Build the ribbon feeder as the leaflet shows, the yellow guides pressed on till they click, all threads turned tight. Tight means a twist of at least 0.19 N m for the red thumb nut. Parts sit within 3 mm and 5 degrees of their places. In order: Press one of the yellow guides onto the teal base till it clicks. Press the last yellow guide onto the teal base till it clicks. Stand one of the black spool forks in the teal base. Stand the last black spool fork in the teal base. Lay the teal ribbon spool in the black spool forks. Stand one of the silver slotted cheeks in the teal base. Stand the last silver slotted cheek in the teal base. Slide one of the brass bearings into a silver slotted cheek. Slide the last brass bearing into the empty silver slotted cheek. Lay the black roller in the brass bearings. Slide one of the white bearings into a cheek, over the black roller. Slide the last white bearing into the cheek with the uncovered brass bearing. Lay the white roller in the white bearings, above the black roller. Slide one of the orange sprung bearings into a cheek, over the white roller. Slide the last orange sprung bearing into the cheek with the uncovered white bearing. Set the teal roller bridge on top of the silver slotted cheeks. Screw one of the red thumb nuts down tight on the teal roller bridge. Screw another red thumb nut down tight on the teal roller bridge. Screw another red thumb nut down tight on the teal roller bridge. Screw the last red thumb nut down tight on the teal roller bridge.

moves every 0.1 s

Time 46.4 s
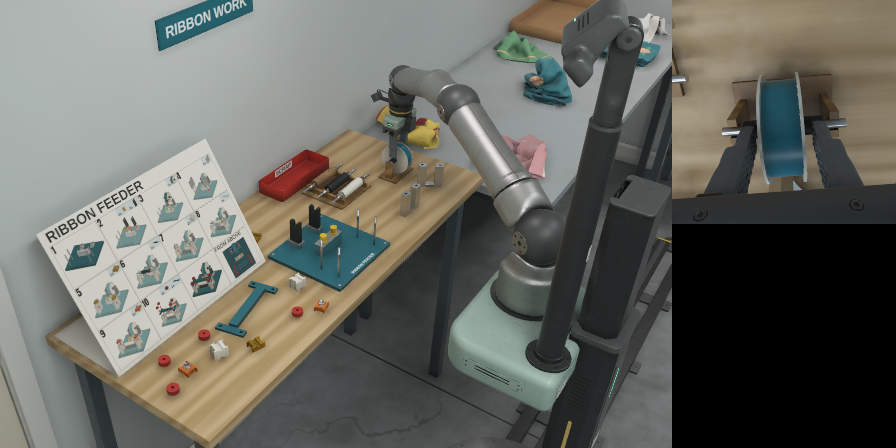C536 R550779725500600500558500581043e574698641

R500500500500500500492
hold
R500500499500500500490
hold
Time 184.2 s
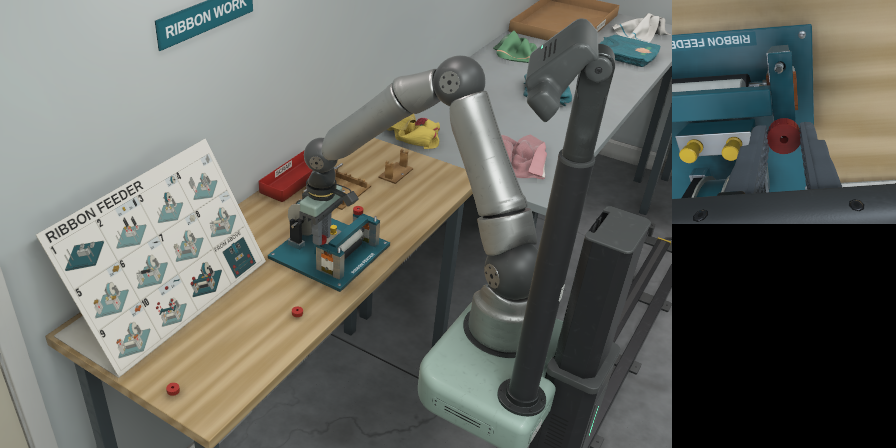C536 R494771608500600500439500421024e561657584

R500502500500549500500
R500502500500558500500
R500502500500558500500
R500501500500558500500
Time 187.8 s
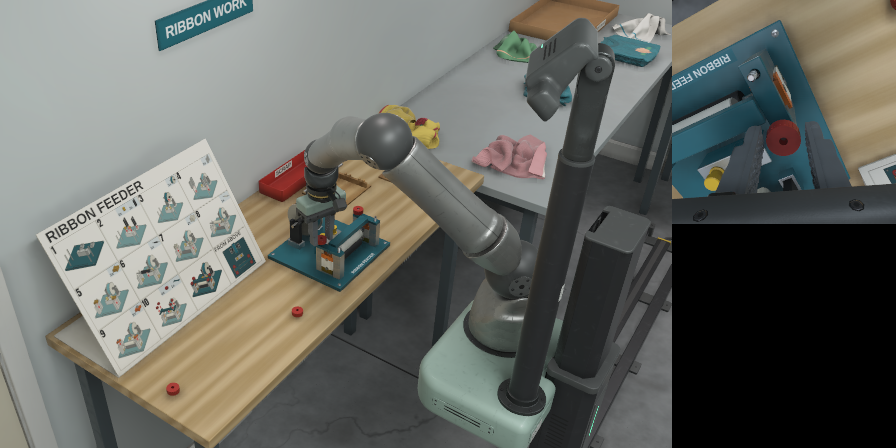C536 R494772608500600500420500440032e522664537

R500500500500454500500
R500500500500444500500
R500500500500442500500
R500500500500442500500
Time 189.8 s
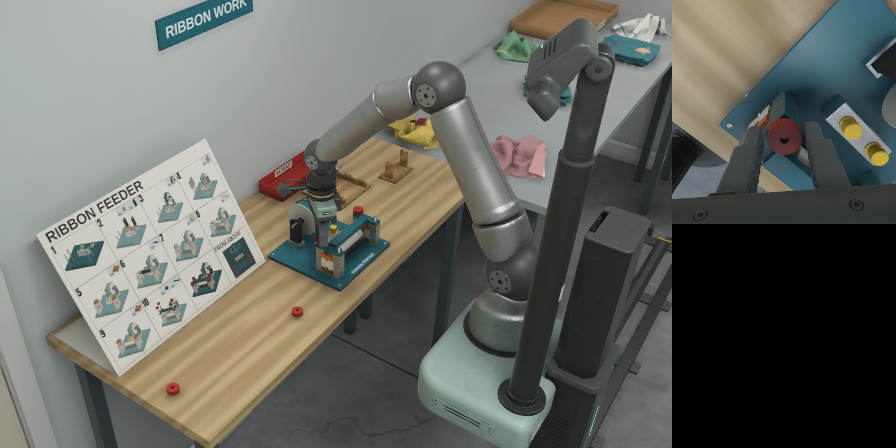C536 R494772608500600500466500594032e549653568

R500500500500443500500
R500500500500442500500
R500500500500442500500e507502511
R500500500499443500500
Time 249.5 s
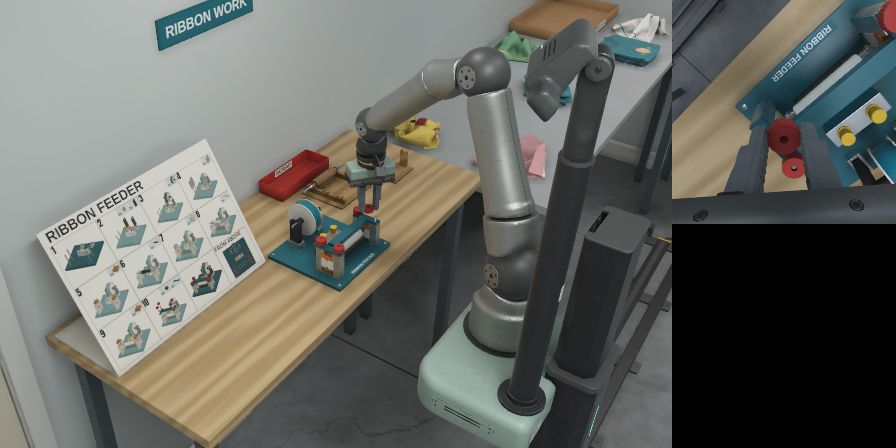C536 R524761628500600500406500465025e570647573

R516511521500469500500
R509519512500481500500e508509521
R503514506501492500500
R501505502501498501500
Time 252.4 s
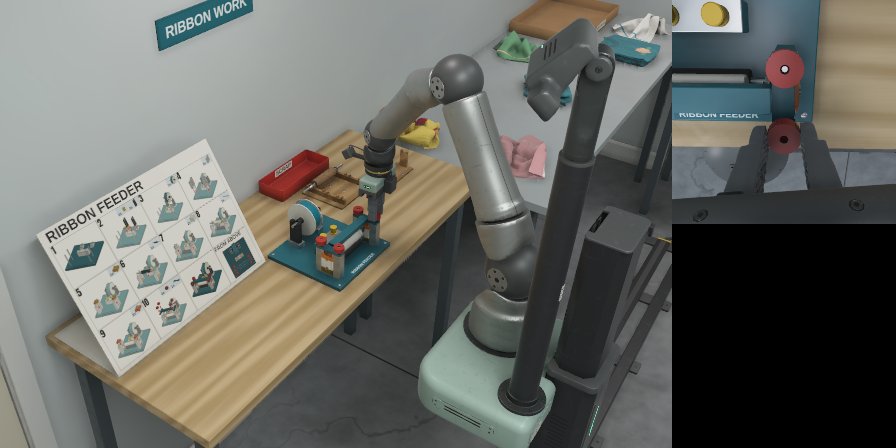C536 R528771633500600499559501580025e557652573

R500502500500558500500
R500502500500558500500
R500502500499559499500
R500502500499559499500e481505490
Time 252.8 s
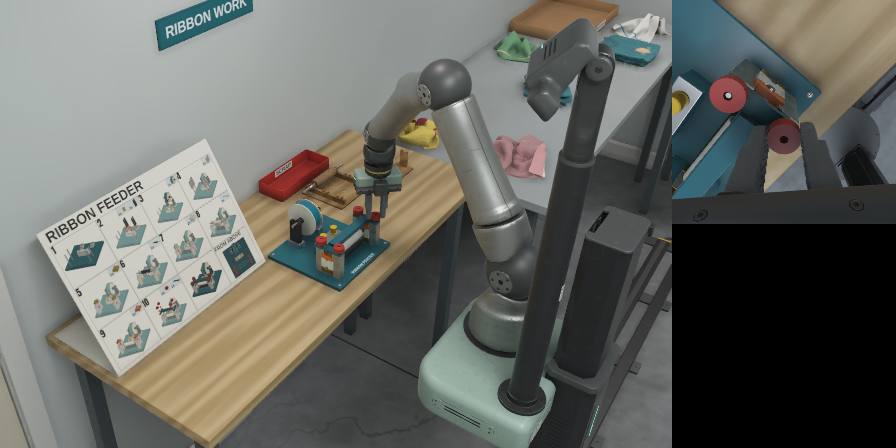C536 R528771633500600499600500505025e551653570

R500502500500558500500
R500502500500558500500
R500502500500558499500
R500502500500559499500
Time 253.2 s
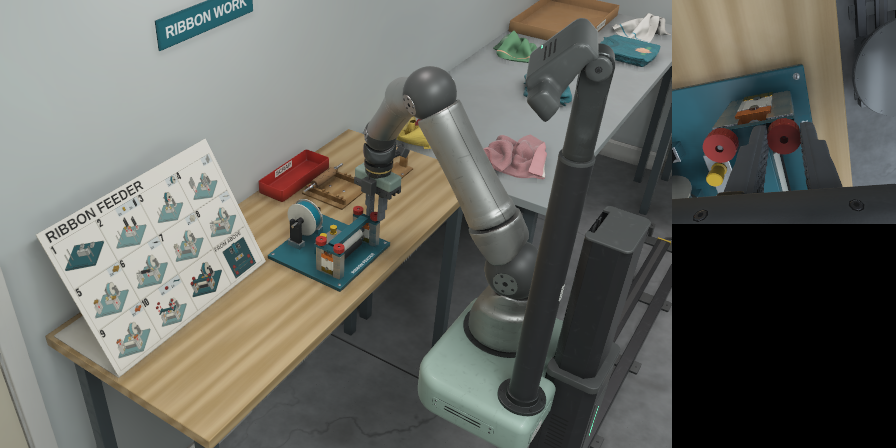C536 R528771633499600499575500433025e544655566

R500502500500559500500
R500502500500558500500
R500502500499558499500
R500502500499559499500
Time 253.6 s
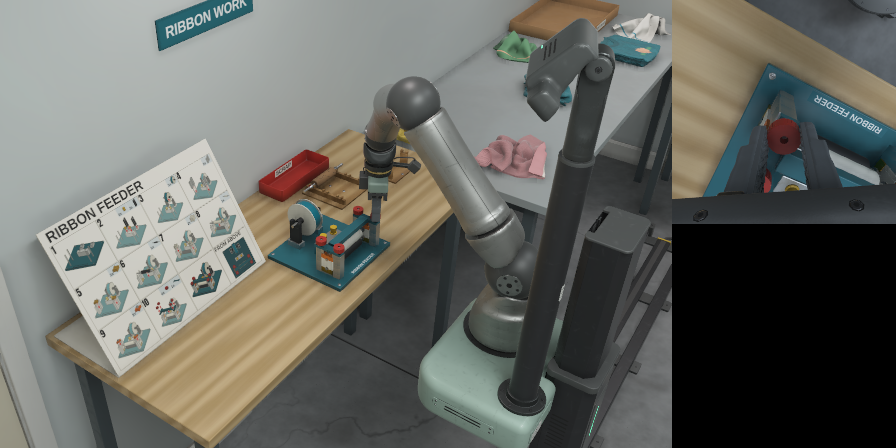C536 R528771633499600499495499400025e536658562

R500501500500559499500
R500501500500558499500e476516488
R500501500500558500500
R500501500500554499500
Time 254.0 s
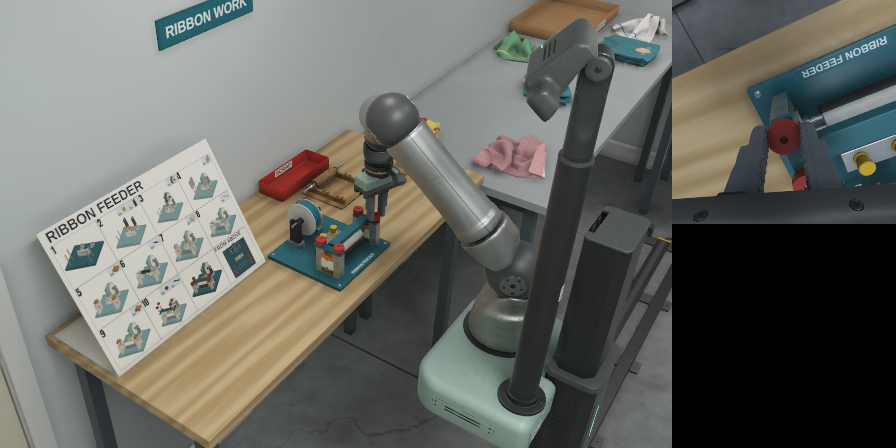C536 R528771633499600499413499451024e526664557

R500501501500534499500
R500501501500512500510
R500501501500502500507
hold
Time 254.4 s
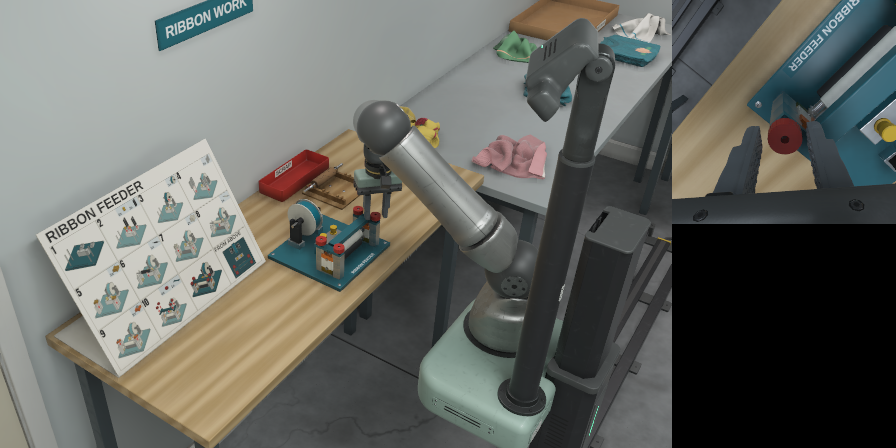C536 R528772633499600499402499479032e523667556

hold
R500500499501496500500
R500500500501476500500
R500500500500454500500
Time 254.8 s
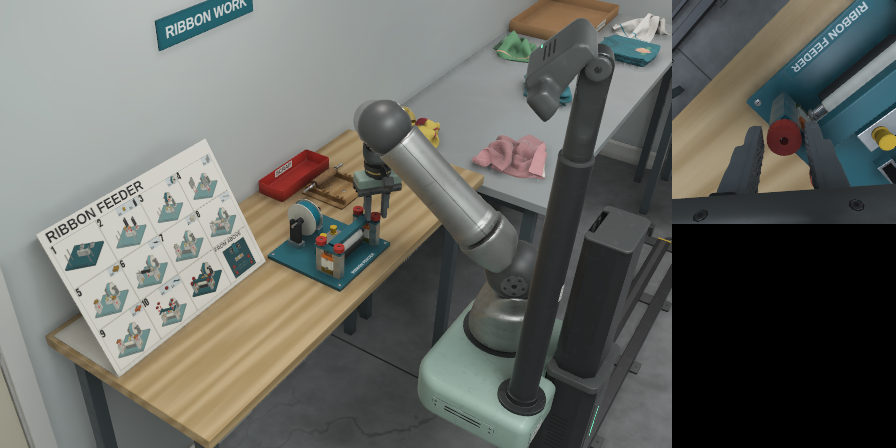C536 R528772633500600500407500463031e524666556

R500500500500444501500
R500500500500442501500
R500499500500442500500
R500499500500442500500
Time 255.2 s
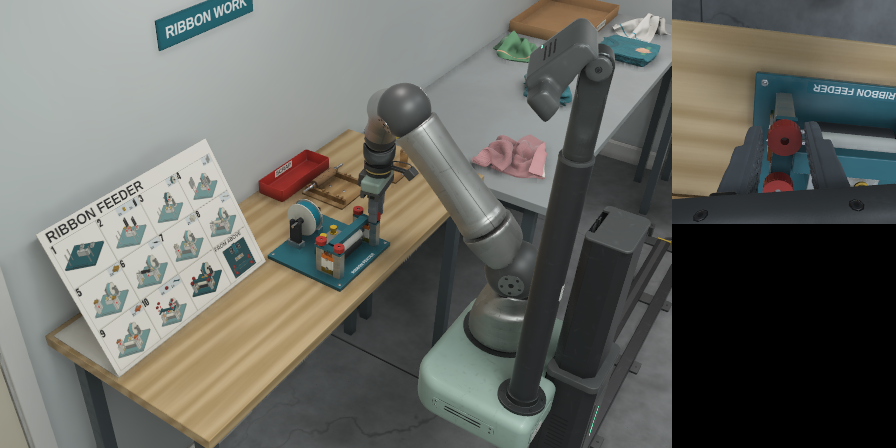C536 R528772633500600499469499405031e534660561

R500500500500443501500
R500500500500443501500
R500500500500443501500
R500500500500443500500
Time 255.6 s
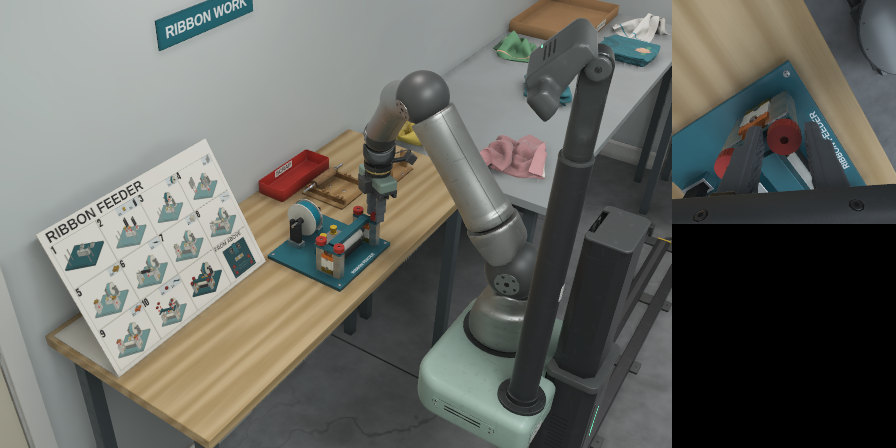C536 R528772633499600499554500416031e542655565

R500500500501442500500
R500500500500442501500
R500500500500443501500
R500500500500443500500
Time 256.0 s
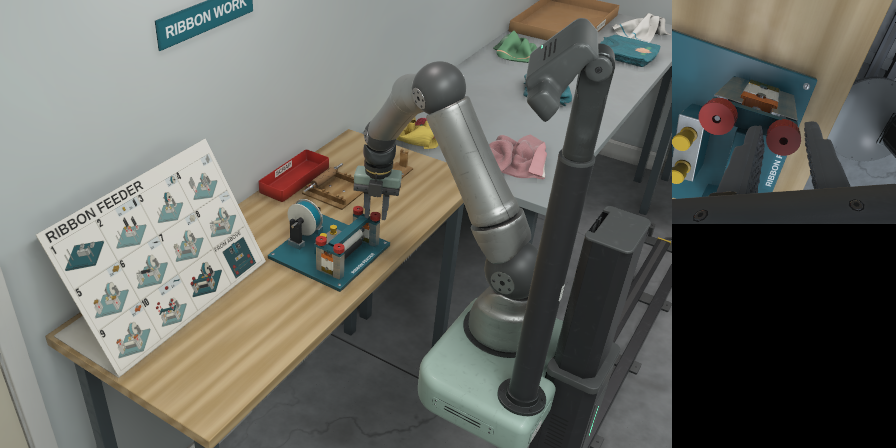C536 R528772633499600499599501490031e550653569

R500500499500442500500
R500500500500443501500
R500500500500443500500e511498506
R500500500500442500500
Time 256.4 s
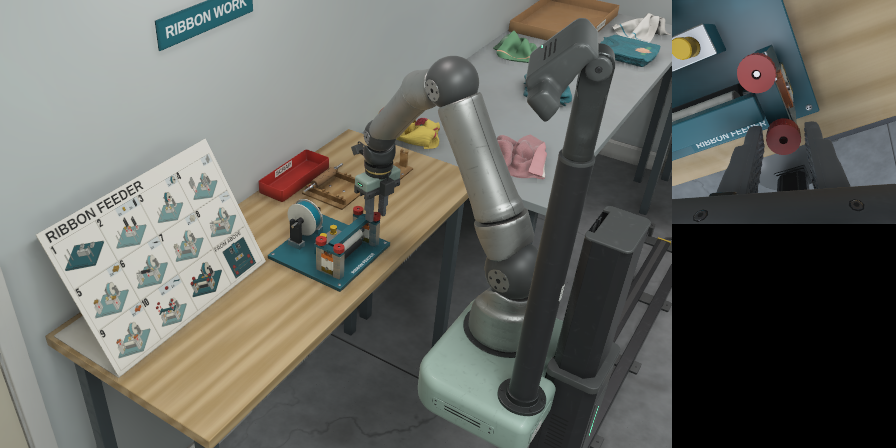C536 R528772633500600499570501571031e556652573

R500500500500442501500
R501500501500443501500
R500500500501443500500
R499500500501443500500
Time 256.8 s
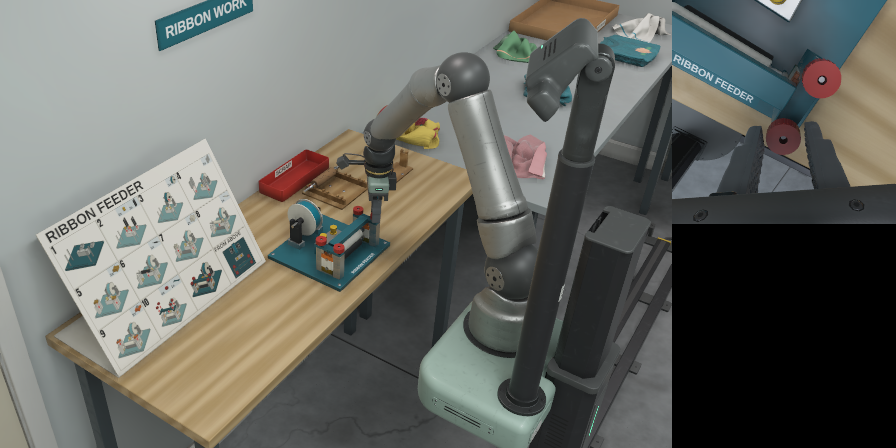C536 R528772633500600499489501599031e562652576

R500500500500443501500
R501500500500442501500
R501500500500442500500
R500500500500443500500
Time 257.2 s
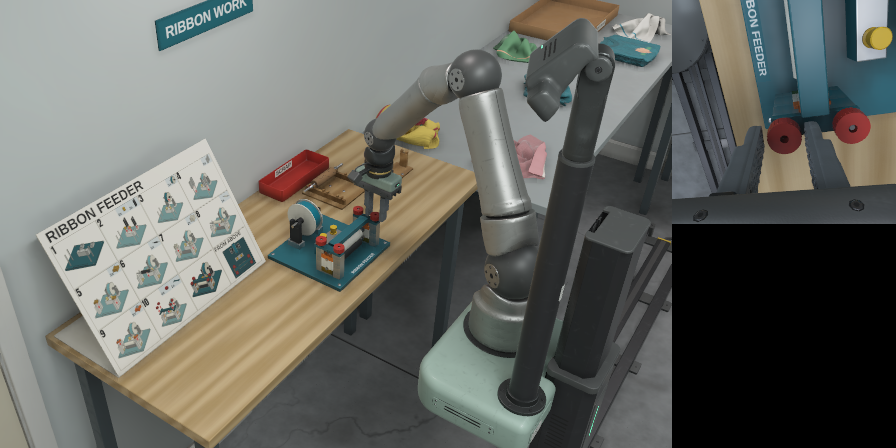C536 R528772633500600499416500553031e568652580

R499500500500443501500
R500500500500443501500
R500501500500443500500
R500501500500446500497
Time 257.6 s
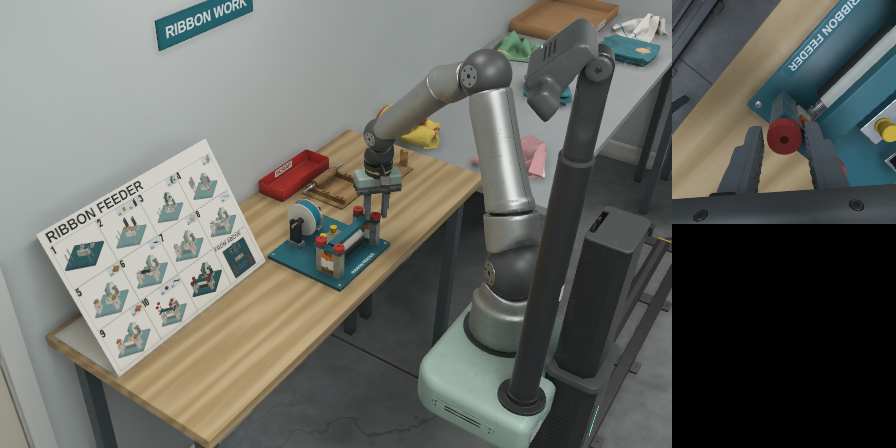C536 R528772633500600499405500469031e574653584

R500500500500467501500e513503508
R500500500500489501489
R500500500
hold
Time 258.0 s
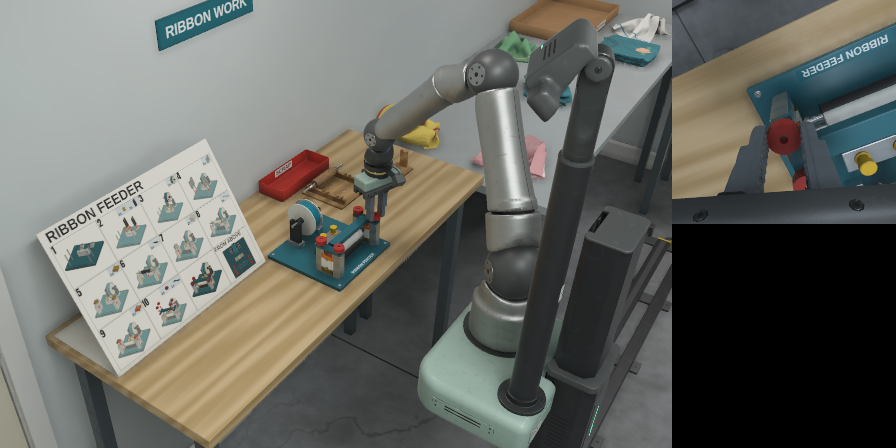C536 R528772633500600499419499442024e578654586

hold
R500500500500525500500
R500500500500550500500
R500500500500558499500
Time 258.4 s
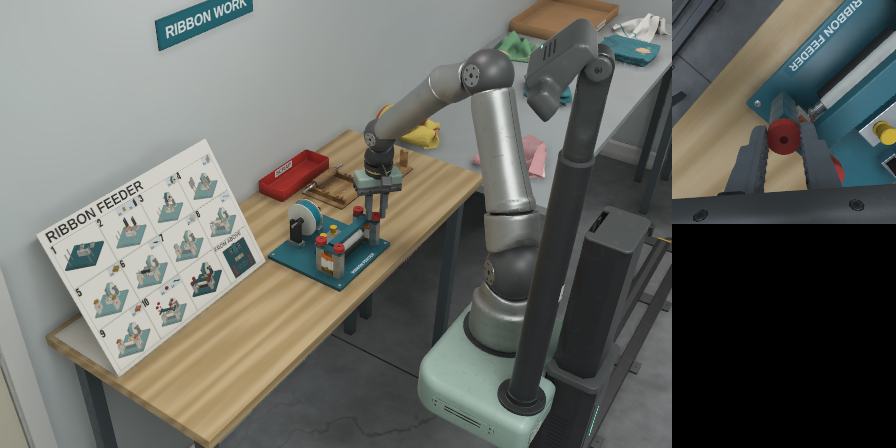C536 R528772633499600499401499487024e575653584

R500500500500558499500
R500500500500557500500
R500500500500557499500
R500500500499558499500
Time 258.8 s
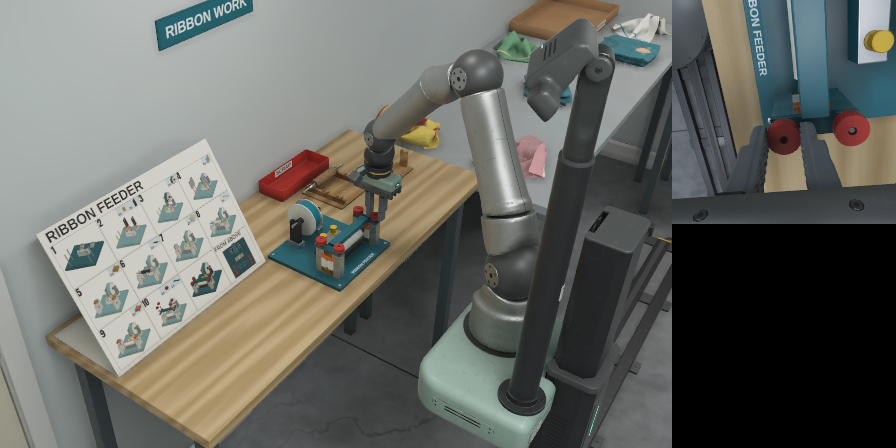C536 R528772633500600500428500569024e569652580

R500500500499558500500
R500500500500557499500
R500500500499557499500
R500500500499558500500
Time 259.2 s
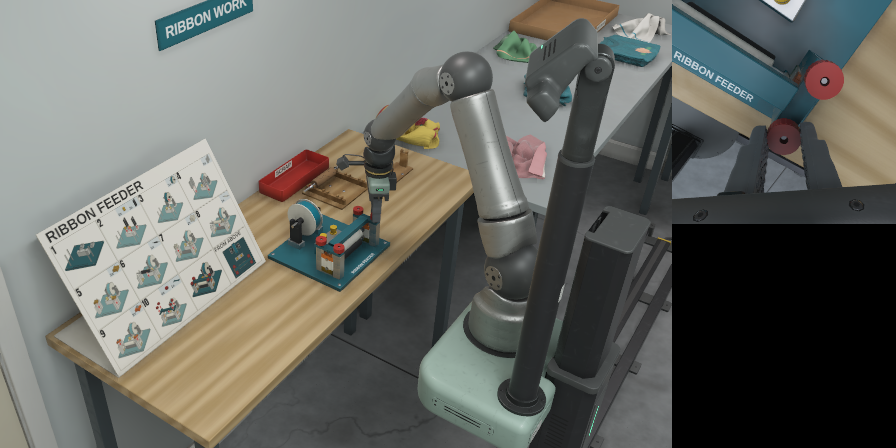C536 R528772633499600499508501600024e563652577

R500500500500558500500
R500500500499558499500
R500500500499557500500
R500500500500557500500
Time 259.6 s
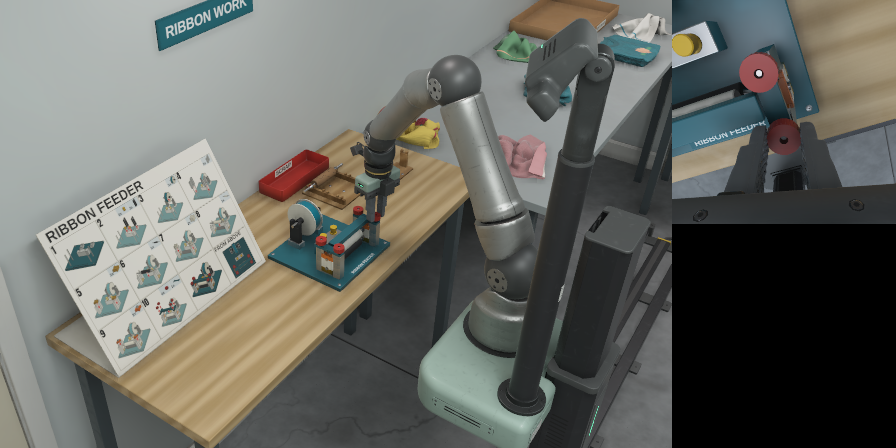C536 R528772633499600499583501556024e557652573

R500500500500557499504
R500500500500557499500
R500500500500558500500
R500500500500558500500
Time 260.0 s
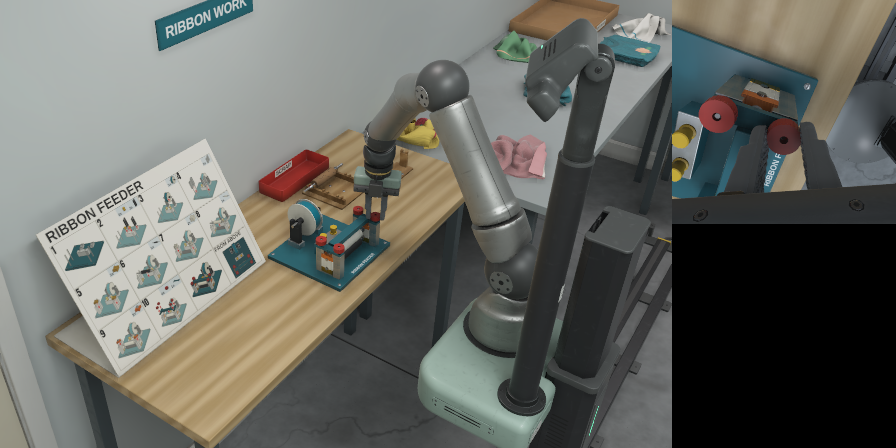C536 R528772633499600500596501471024e551653570

R500500500499557499500
R500500500499557499500
R500500500500557499500
R500500500500558499500
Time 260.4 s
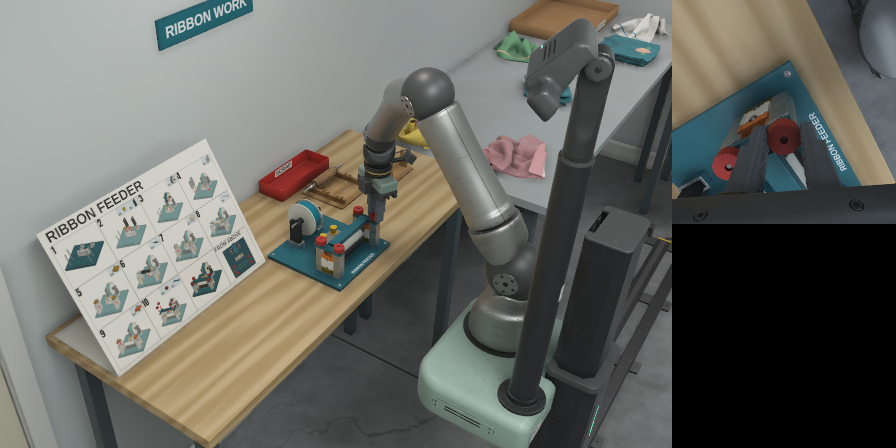C536 R528772633500600499538499407024e544655566

R500500500500558500500e479508489
R500500500500557500500
R500500500500557499500
R500500500499558499500
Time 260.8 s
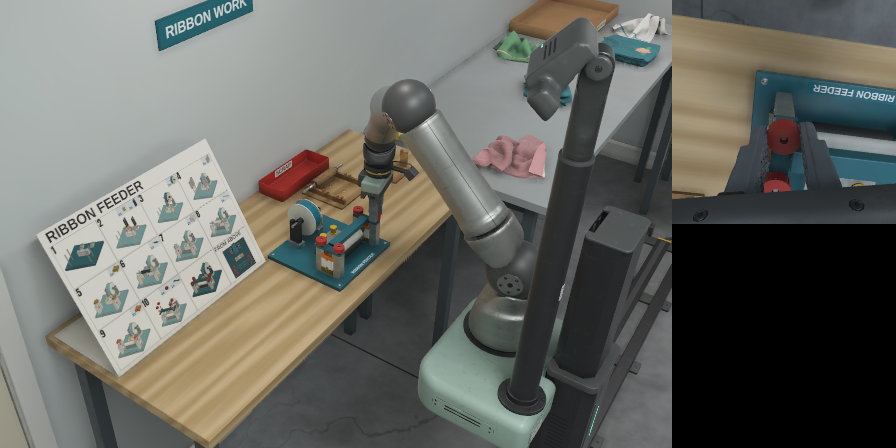C536 R528772633500600499451499413024e535659561

R500500500499558499500
R500500500500557499500
R500500500500553499500
R500500500500533500500
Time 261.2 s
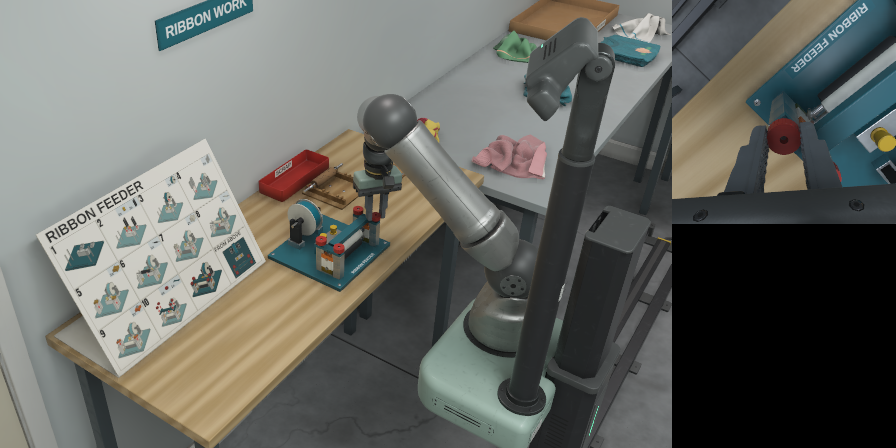C536 R528772633499600499403499475024e526665558

R500500500501511500510
R500500500500501500508
hold
hold
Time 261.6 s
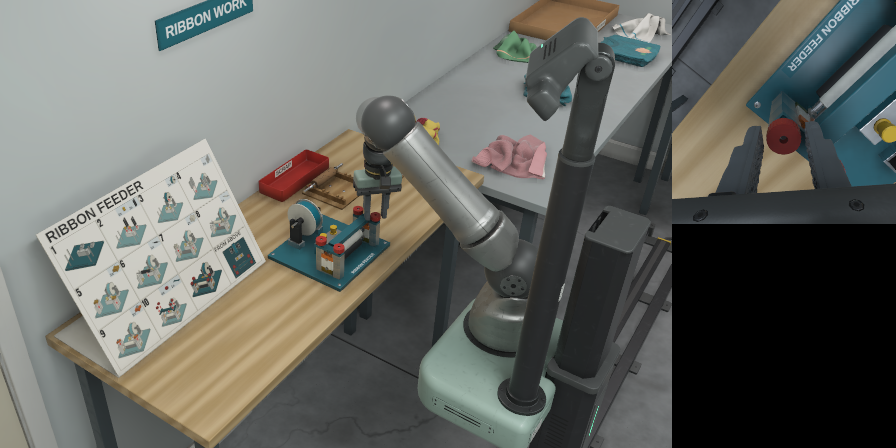C536 R528772633499600499402499479032e525665557

R500500500501496500500
R500500500501475500500
R500500499500453500500
R501500500500444500500
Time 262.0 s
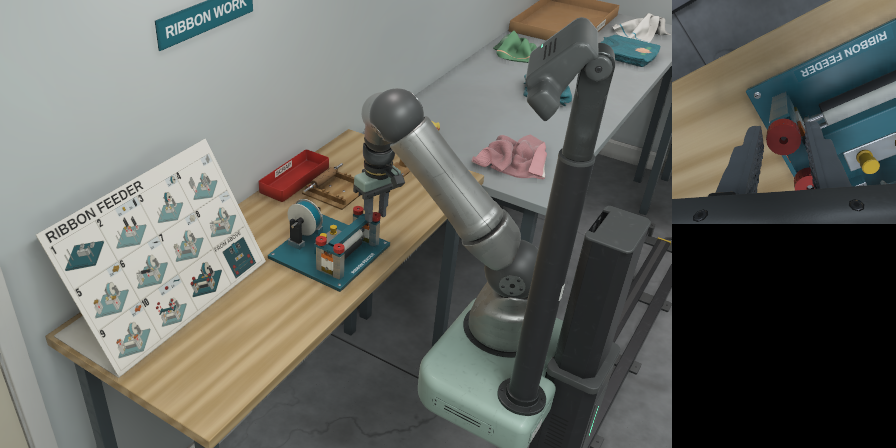C536 R528772633500600499424499436032e529662559

R500500500500443500500
R500500500500443500500
R500500500500443501500
R500500500500442501500
